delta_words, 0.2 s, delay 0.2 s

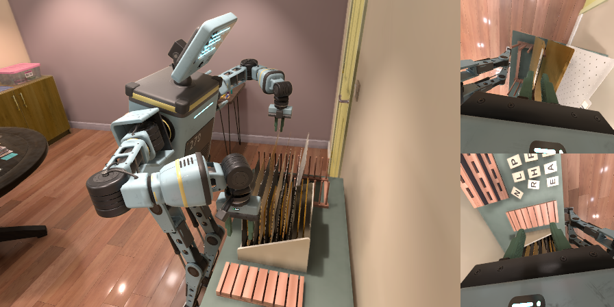R -2 611 623, 1 100 1, -96 0 27, 50. L 214 650 1377, -5 100 2, 96 6 -27, 17. Base. Camera 1686, -2 49 87, 100 5 0

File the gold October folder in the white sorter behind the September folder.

R right 1 up 1 tipaway 0 L right 1 down 1 away 1 tipaway 0 B500500500
